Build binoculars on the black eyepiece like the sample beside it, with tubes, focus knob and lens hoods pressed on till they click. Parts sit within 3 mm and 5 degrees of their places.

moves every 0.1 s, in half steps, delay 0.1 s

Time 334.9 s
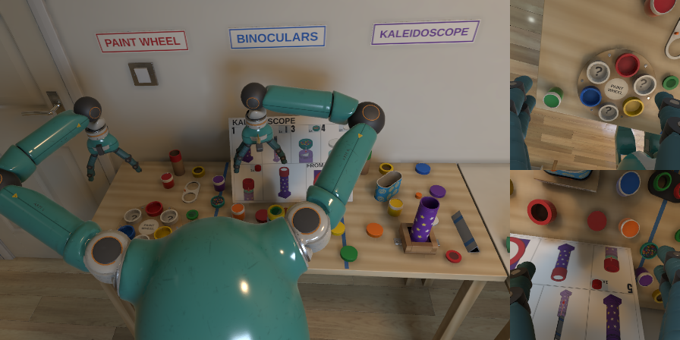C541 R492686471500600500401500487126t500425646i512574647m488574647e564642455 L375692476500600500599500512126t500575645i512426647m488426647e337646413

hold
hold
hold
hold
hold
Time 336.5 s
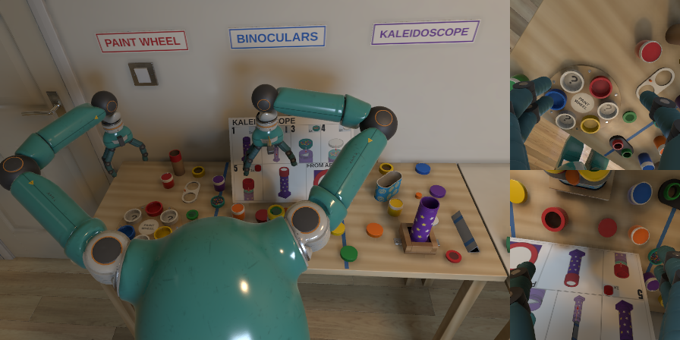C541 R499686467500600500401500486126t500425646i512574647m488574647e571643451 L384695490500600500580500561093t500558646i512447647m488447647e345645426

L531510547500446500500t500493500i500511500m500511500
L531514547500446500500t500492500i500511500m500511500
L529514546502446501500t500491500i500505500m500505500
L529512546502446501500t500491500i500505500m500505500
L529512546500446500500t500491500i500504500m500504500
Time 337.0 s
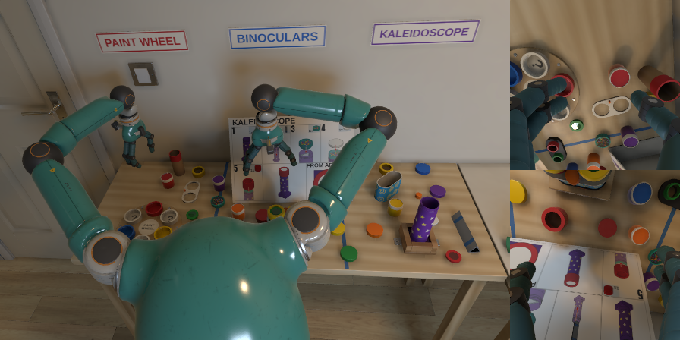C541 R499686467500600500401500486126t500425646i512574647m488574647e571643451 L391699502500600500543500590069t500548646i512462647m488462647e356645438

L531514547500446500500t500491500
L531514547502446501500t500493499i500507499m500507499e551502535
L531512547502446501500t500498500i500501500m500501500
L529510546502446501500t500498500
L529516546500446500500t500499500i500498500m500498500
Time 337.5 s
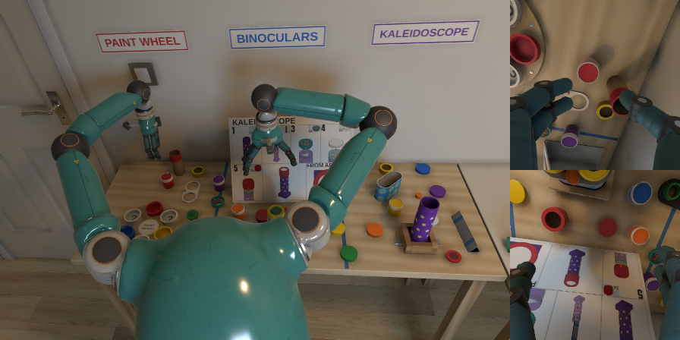C541 R499686467500600500401500486126t500425646i512574647m488574647e571643451 L400702515500600500493500600050t500536646i512468647m488468647e371646448

L529516546501446498500
L527516542502450501500
L523518534502460501500
L516520523500472500500
L508514513500486500500
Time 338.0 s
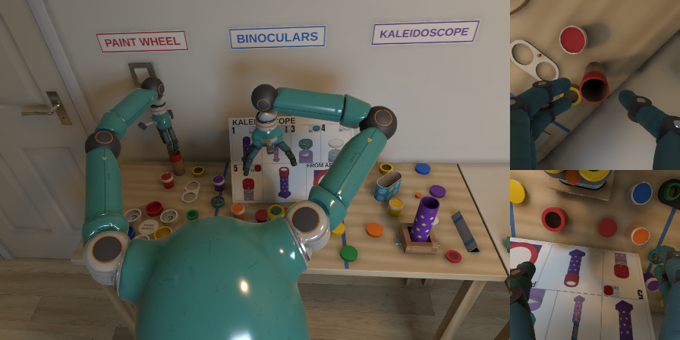C541 R499686467500600500401500486126t500425646i512574647m488574647e571643451 L408707528500600500443500582051t500535646i512467647m488467647e387653456

hold
hold
hold
L504514501
L509530501
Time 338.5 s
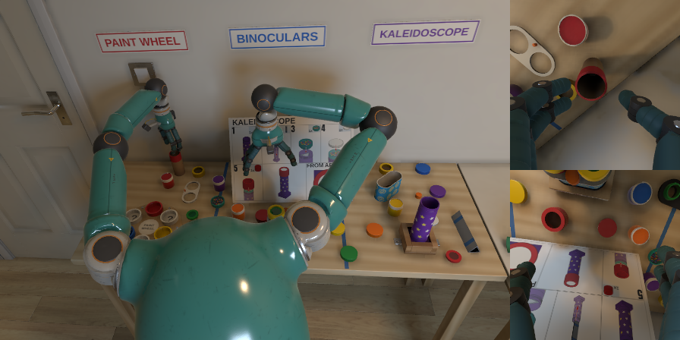C541 R499686467500600500401500486126t500425646i512574647m488574647e571643451 L409709529500600499438500579051t500535646i512467647m488467647e390655458

L507540500
L504536501t500496500i500504500m500504500
L502532501t500495500i500505500m500505500
L500524500t500495500i500505500m500505500
L500512500t500495500i500505500m500505500
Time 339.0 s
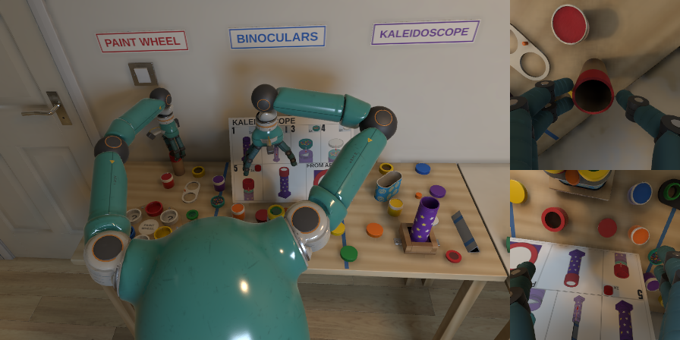C541 R499686467500600500401500486126t500425646i512574647m488574647e571643451 L411719530500600499438500579044t500531646i512470647m488470647e389659458

L500504500t500494500i500505500m500505500
Lt500494500i500505500m500505500
Lt500500499i500500499m500505500
Lt500495498i500504499m500503499
Lt500485495i500511497m500509497
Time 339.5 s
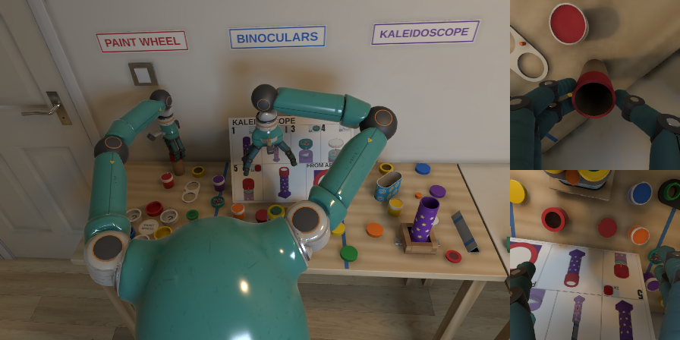C541 R499686467500600500401500486126t500425646i512574647m488574647e571643451 L411719530500600500438500579037t500528646i512473647m488475647e389659458

L500496500t500481494i500513496m500511496
L500472500t500483495i500513497
L501448498m500511497
L504440491
L507446478
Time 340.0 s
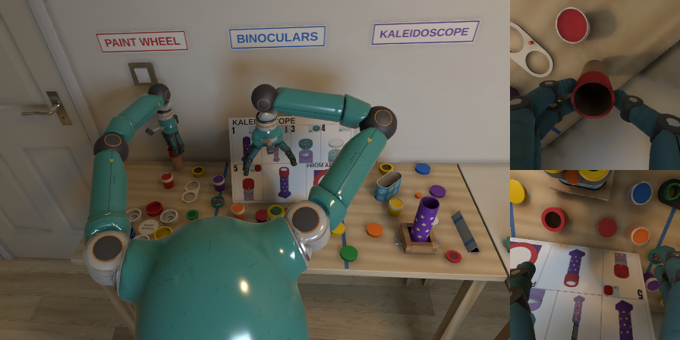C541 R499686467500600500401500486126t500425646i512574647m488574647e571643451 L411712529500600500439500579034t500525645i512473646m488475646e390657458

L517458456
L525472435e446448466
L530486416500502500500
L532496409t500482494i500515496m500513496
L536498406t500480493i500517495m500515495
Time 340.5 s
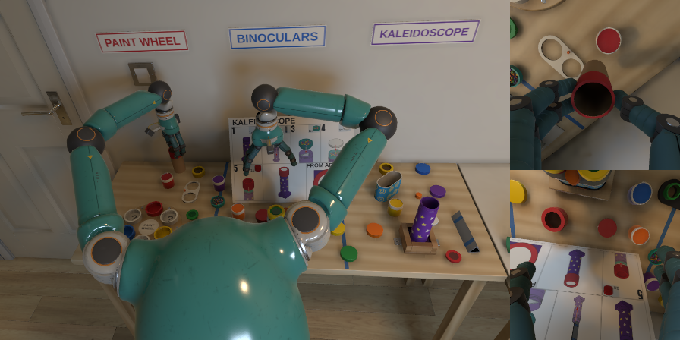C541 R499686467500600500401500486126t500425646i512574647m488574647e571643451 L417704513500600500439499579034t500525645i512473646m488475646e379644451

L536500406t500478492i500519494m500517495
L536500406
L536500406498502499500
L537500405m500516495e483474474
L536498406e490472476
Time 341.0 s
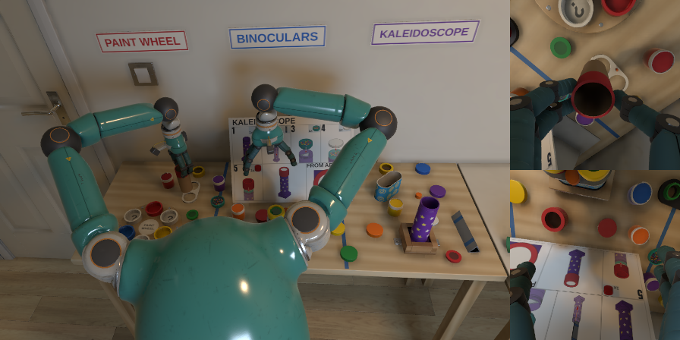C541 R499686467500600500401500486126t500425646i512574647m488574647e571643451 L427704486500600501440499580033t500525645i512474646m488476646e368637442

L536498406498502499500e495476479
L536500406t500481493i500516495m500514496e496482485
L536500406t500480493i500518495m500515496e498496496
L535500408t500482494i500516496m500514496e503496499
L532506413t500480492i500518495m500515495e509496501
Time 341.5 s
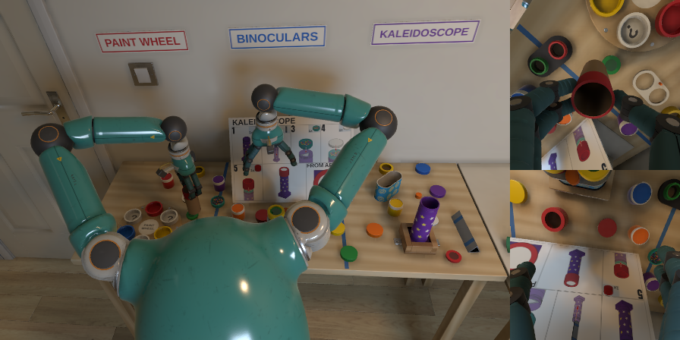C541 R499686467500600500401500486126t500425646i512574647m488574647e571643451 L436704460500600500440500580033t500525645i512474646m488476646e367632437

L530508424498502499500t500478492m500516495e511504509
L522516445t500481493i500516495m500514495e512510515
R500500500 L513524466t500485495i500513496m500511497
L506518484
hold
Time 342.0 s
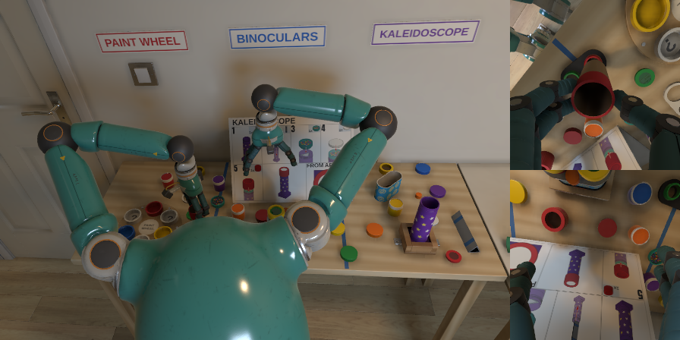C541 R499686467500600500401500486126t500425646i512574647m488574647e571643451 L442708444500600500441500581033t500525645i512474646m488476646e370632440

L500500500
hold
L500502500
L497510501
L496518499
L497522498
L497524498497500501500
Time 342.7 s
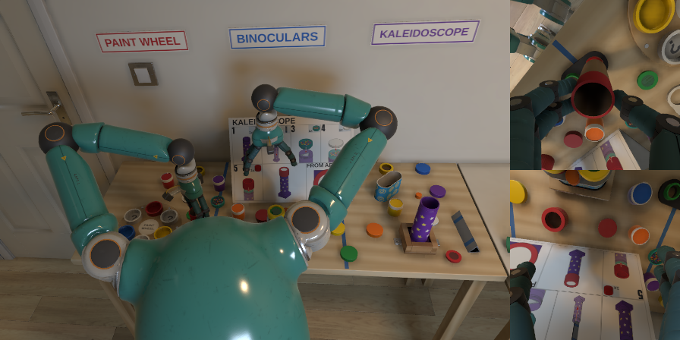C541 R499686467500600500401500486126t500425646i512574647m488574647e571643451 L442710444500600500441500581033t500525645i512473646m488476646e369633440

L498520499
L500518500
L500516500
L500514500
L500508500
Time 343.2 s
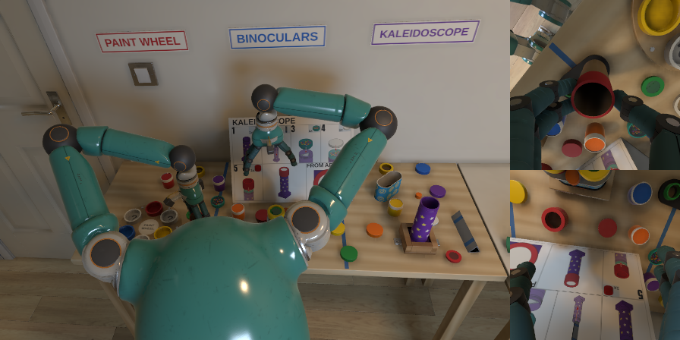C541 R499686467500600500401500486126t500425646i512574647m488574647e571643451 L442715444500600498441501581033t500525645i512473646m488476646e370636442

hold
hold
L500506500
L500514500
L500518500
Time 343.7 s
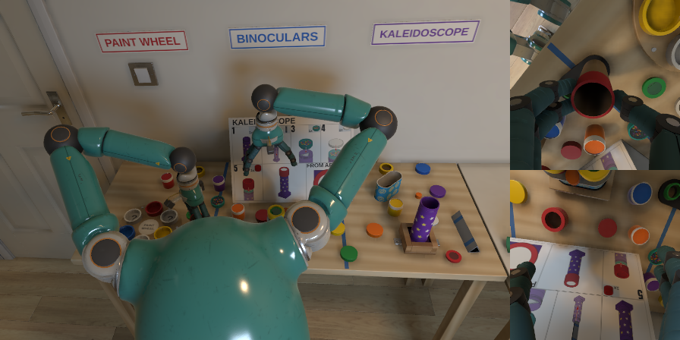C541 R499686467500600500401500486126t500425646i512574647m488574647e571643451 L441717444500600498441501581033t500525645i512473646m488476646e370637443

L498522499t500483494i500515496m500513496
L498522499t500481494i500517496m500515496
L498516499t500478492i500517496m500516496
L497508501
L498498499
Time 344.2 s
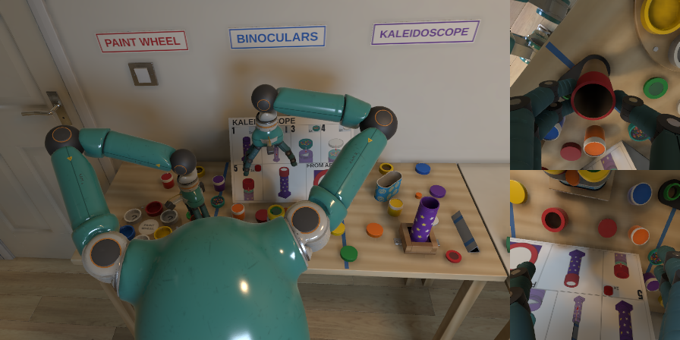C541 R499686466500600500401500486126t500425646i512574647m488574647e571643451 L442718444500600499441501581033t500525645i512474645m488476646e370638443

L498492499m500516495
L500488500
L500490500t500485495i500514496m500512496
Lt500486496i500513497m500511497
hold
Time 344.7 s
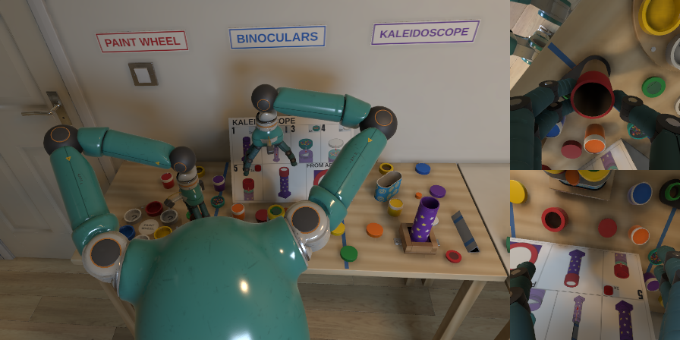C541 R499686467500600500401500486126t500425646i512574647m488574647e571643451 L441716444500600498441501581033t500525645i512473646m488476646e370637443

hold
L500506500t500492498i500507499m500506499
L500510500t500499500i500499500m500500501
L500508500t500501500i500498500m500499500
Lt500502500i500498500m500498500
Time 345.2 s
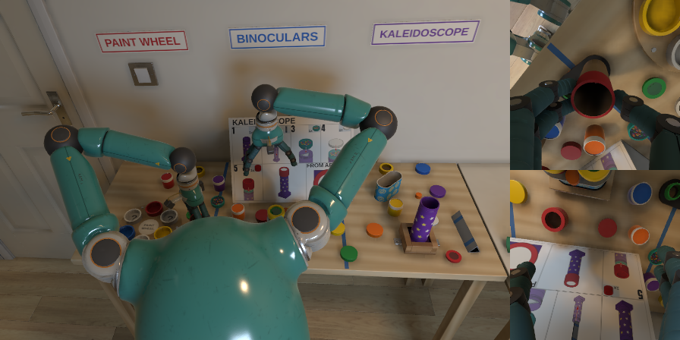C541 R499686467500600500401500486126t500425646i512574647m488574647e571643451 L441717444500600498441501581034t500526645i512473647m488475647e370637443

Lt500503499i500497499m500497499
Lt500506500i500494500m500493500
Lt500506500i500495500
Li500498500
R504500501t500504500i500496500m500496500 L500496500
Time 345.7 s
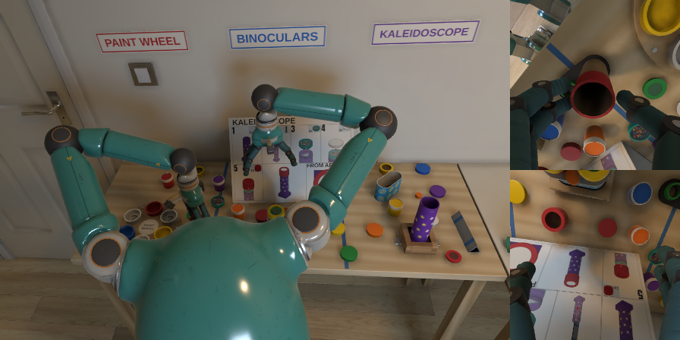C541 R499686467500600500401500486126t500425646i512574647m488574647e571643451 L441718444500600498441501581047t500532645i512467646m488469647e370638443

R523502501t500512500i500488500m500488500 L500474500
R545506504501502503500 L496452502e493474478
R568508507t500510499i500490499m500490499 L482452509
R584508508501502503500t500507499i500489499m500489499 L464462517
R588508509501502503500t500506500i500489500m500489500 L437472530
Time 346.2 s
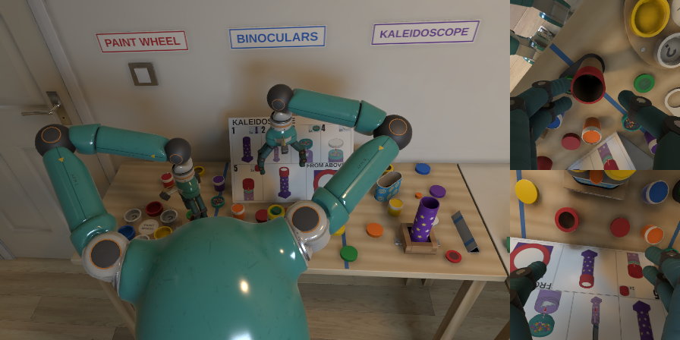C541 R511687468498600500401498488104t500439646i512559647m488559647e578646445 L439709445500600499441501581050t500534645i512466646m488467647e367634439

R587510507501502503500t500506500i500488500m500488500 L416478540
R587510507501502503500t500506500i500487500m500487500 L403480541502500501500
R588510509501502503500t500508500i500488500m500488500 L399480536
R588508509501502503500t500508500i500488500m500488500 L396480526
R587508510501504503500t500509500i500495500m500495500 L394480518e443520430
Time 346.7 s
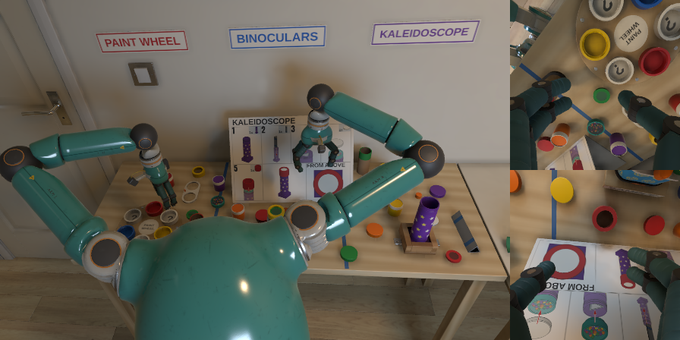C541 R535690470495600501401495489075t500449645i512541646m488541646e593652425 L414702455500600499441501581050t500534645i512467646m488467647e348639426

R588510509502504501500t500509500i500495500m500495500 L393478508e448518424
R588510509502502501500t500509500i500496500m500496500 L396478497e453520423
R587510507501502503500t500510500 L395480487
R588510509501502503500t500507499i500493499m500493499e511512459 L395480480
R587510510503502502500t500502500i500499500m500499500e508514467 L400480474
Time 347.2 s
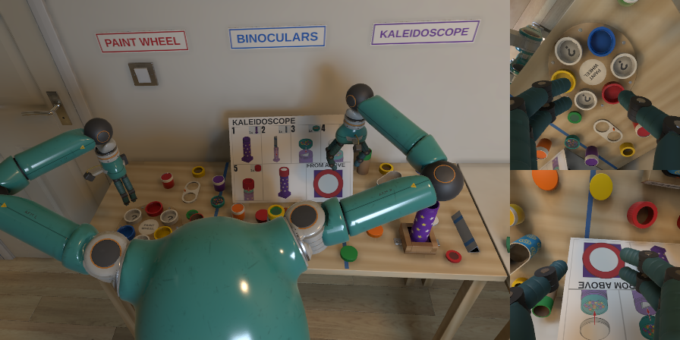C541 R560693473492600502401492492054t500463646i512534647m488534647e598655409 L385697455501600500441501581050t500534645i512467646m488467647e334645405

R585510514503504502500t500507499i500496499m500496499 L409480470
R585512521501504503500t500501500i500502500m500502500 L425484471
R581512530 L446490480
R569514544502502501500i500503501m500503501 L471494490
R555516554502502501500
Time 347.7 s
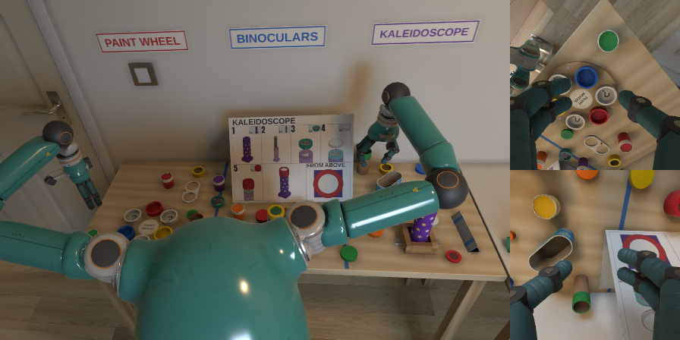C541 R581695477489599503401489494049t500467645i512532646m488532646e599657404 L365692448500600500441500581050t500534645i512467646m488467647e328652387

R539516567502502501500 L500500500
R524516579502502501500
R511516584
R504518584
R500518582
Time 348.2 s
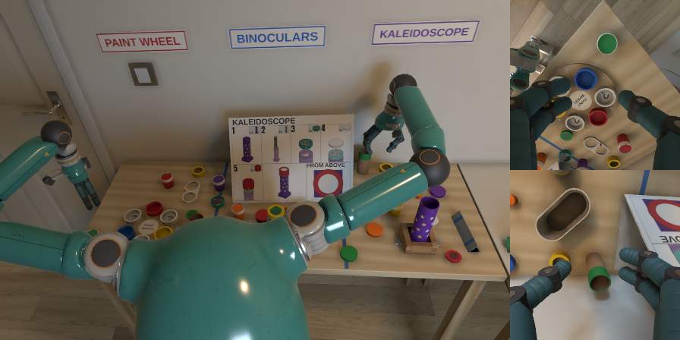C541 R591700499487599504401487496051t500466645i512534647m488534647e595656421 L364692448500600500441500581050t500534645i512467646m488467647e328653386

R498520578e464500575
R495524562
R488528543
R484532523
R483530510
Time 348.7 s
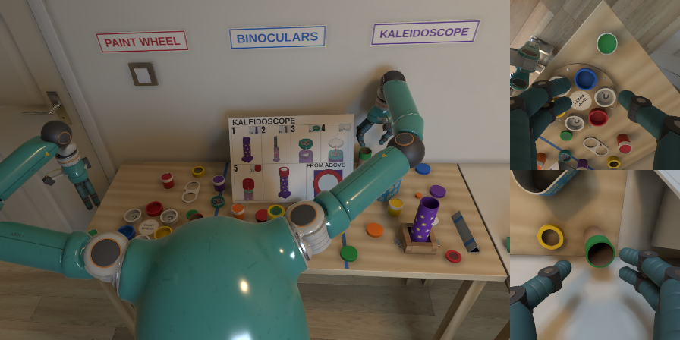C541 R590706515487599504401487496051t500466645i512534647m488534647e587657439 L364692448500600500441500581050t500534645i512467646m488467647e328652386

R488520504
hold
hold
hold
R497522501
R496544502t500503501i500496500m500496500
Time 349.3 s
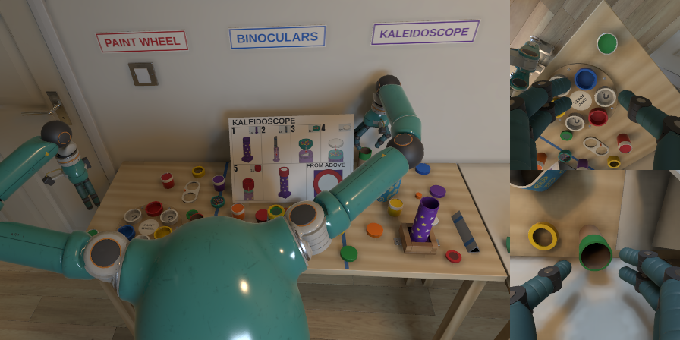C541 R587711517487599504401487496051t500466645i512534647m488534647e587658440 L364692448500600500441500581050t500534645i512467646m488467647e328652386

R499546502t500504501i500495500m500495500
R500536500t500505500i500495500m500495500
R498522499t500505500i500495500m500495500
Rt500506500i500494500m500494500
Rt500505500i500494500m500494500
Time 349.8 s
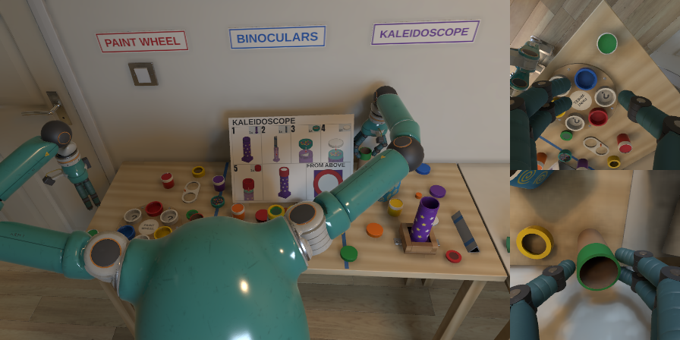C541 R586720517487599504401487496041t500471646i512529647m488529647e587660440 L364692448500600500441500581050t500534645i512467646m488467647e328652386

Rt500501500i500499500m500499500
Rt500509497i500493498m500493498
Rt500518494i500487496m500487496
R501494498t500524491i500482494m500482494
R500468500
R500440500t500523491i500482494m500482494
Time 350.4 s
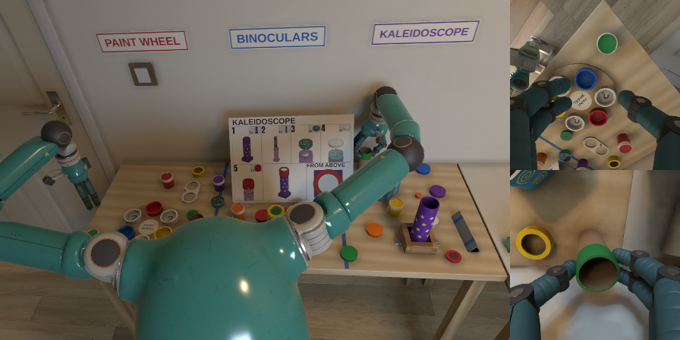C541 R587720517487599504401487496034t500475645i512525646m488525646e587660439 L364692448500600500441500581050t500534645i512467646m488467647e328652386

R499414502
R499400502t500522492
R499400502e479470513
R501408498
R500428493
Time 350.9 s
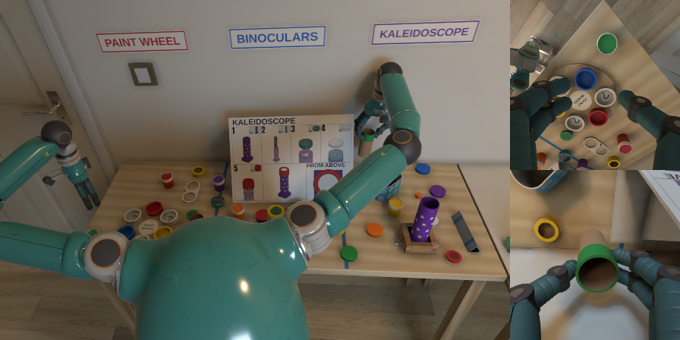C541 R587697517487599505401487496033t500475645i512525646m488525646e584655441 L364692448500600500441500581050t500534645i512467646m488467647e328652386

R498452482
R497476457
R495492432
R494498416
R489494413
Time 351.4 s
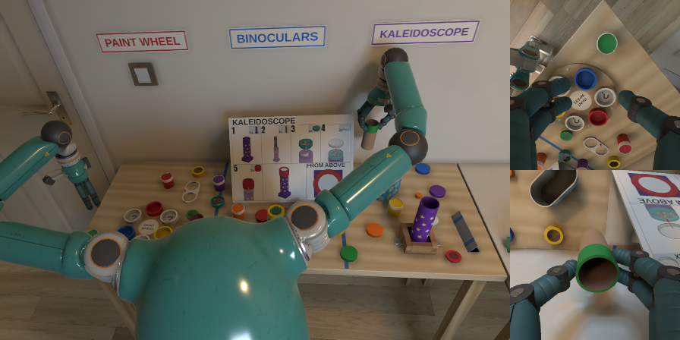C541 R586685508487599505401488496033t500475645i512525646m488525646e588652434 L364692448500600500441500581050t500534645i512467646m488467647e328653386

R482484430
R474470456
R457462478499494502500
R439460490499488502500
R418472496497484501500
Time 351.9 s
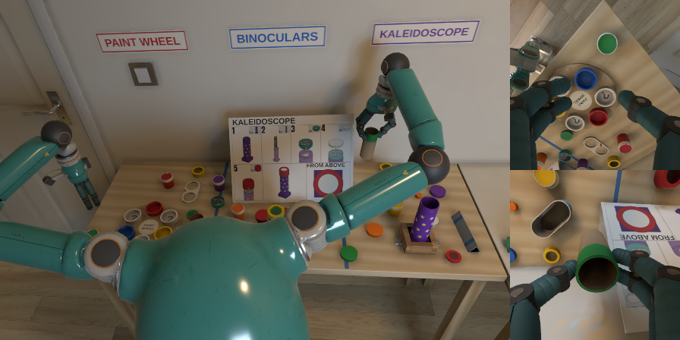C541 R579679492487599505401487494033t500475645i512525646m488525646e594653421 L364692448500600500441500581050t500534645i512467646m488467647e328653386

R402486495497482501500
R395496492500482500500
R394502489500482500500
R395506485499482502500e483486525
R396510483499482502500
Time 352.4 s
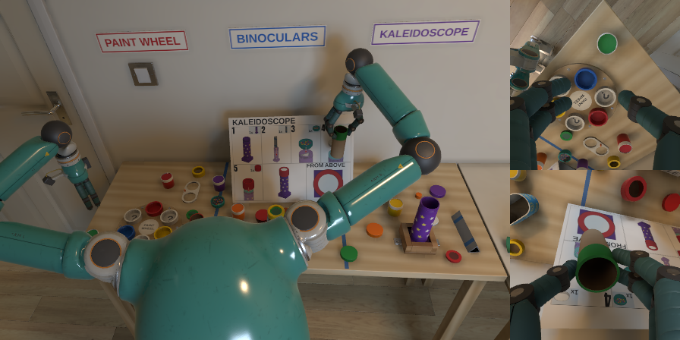C541 R553676489487599502403488478033t500475645i512525646m488525646e591651428 L364692448500600500441500581050t500534645i512467646m488467647e328653386

R395512480502482501500
R397516477499482502500
R401514472499482502500
R400514469500482500500
R401514465499482502500e467480535
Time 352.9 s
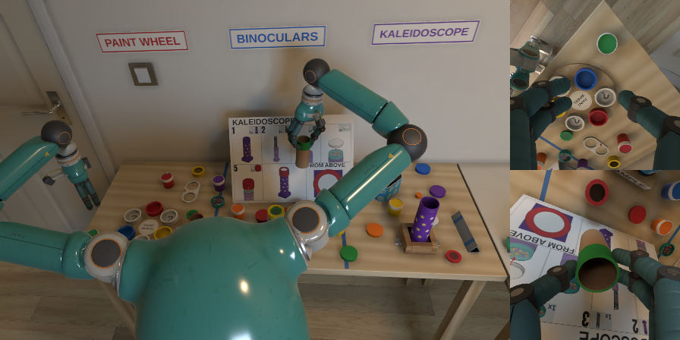C541 R524679483487599499408488461033t500475645i512525646m488525646e584648437 L364692448500600500441500581050t500534645i512467646m488467647e328653386

R404516460499482502500
R406514454500482500500
R407514452500480500500
R409514449499482502500
R411516445499482502500e444480537
